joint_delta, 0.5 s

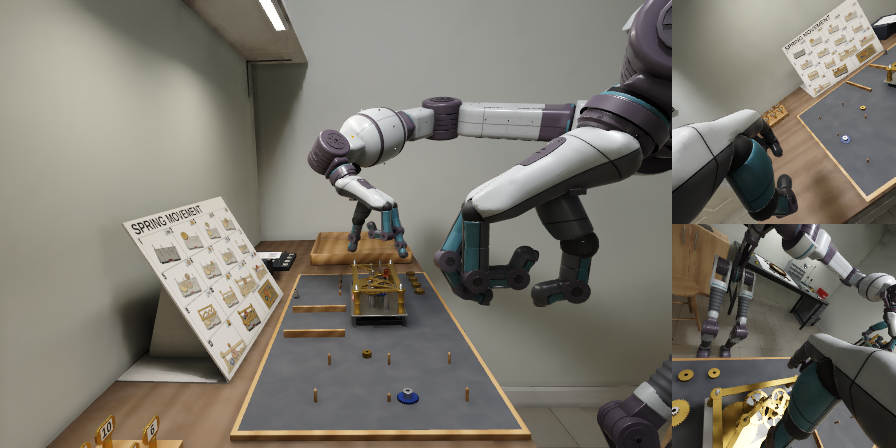R joints 127 28 -110 77 -38 81 78, 728 -55 150, -2 5 -100, -76 65 5, 84, tips 21 -13 152, 22 127 154, 9 55 93. L joints 145 88 -114 118 75 -59 28, 637 474 210, 0 0 -100, -100 9 0, 19, tips 24 -31 133, 25 -86 135, 8 -54 93. Torso joints 427. Base. Camera 794 851 357, 3 -99 -16, -100 -2 -3

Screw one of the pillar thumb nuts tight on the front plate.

R513496509496497543471478t500518501i500488501m500500500 Lt500500500i500500500m500500500 B500500500
